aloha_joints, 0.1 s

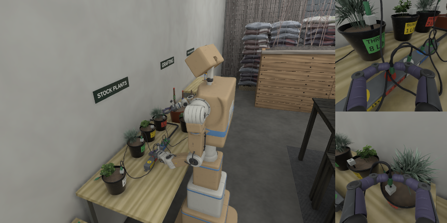R joints 23 31 19 49 -63 0 94, 549 -409 200, 81 48 -34, 50 -87 -2, 7, tips 0 -14 129, 0 10 131. L joints -5 -9 -4 72 -28 -5 70, 428 34 78, 74 -57 -35, -61 -79 0, 7, tips 0 13 130, 0 -10 131. Torso joints 656. Base. Camera -212 1092 983, 39 -82 -42, -91 -40 -5
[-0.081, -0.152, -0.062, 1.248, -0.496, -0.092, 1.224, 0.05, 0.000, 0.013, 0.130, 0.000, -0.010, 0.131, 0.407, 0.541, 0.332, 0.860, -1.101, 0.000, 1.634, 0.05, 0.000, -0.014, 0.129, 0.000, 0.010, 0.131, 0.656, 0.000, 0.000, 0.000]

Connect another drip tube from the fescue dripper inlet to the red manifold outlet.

[-0.075, -0.142, -0.056, 1.246, -0.505, -0.092, 1.233, 0.00, 0.000, 0.007, 0.127, 0.000, 0.001, 0.124, 0.413, 0.542, 0.321, 0.831, -1.094, 0.014, 1.615, 0.00, 0.000, -0.007, 0.125, 0.000, -0.003, 0.123, 0.656, 0.000, 0.000, 0.000]
